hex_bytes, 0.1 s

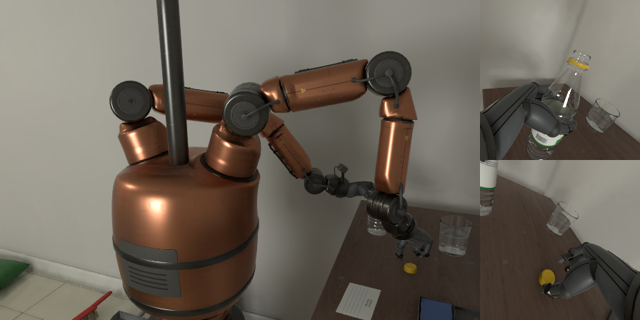R 429 576 973, 1 97 24, 98 -5 19, 32, tips 12 9 105, 12 70 105, 5 37 62, -8 34 55. L 420 504 1181, 70 34 -63, -67 1 -74, 44, tips 13 -15 104, 17 -73 106, 3 -70 106, -11 -74 102. Camera 617, -1 30 95, 100 3 0

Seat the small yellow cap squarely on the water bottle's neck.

7FD7F58188337797719AA800800800800800800800800800800800800800800800800800800A20800800800800800800800800800800800800
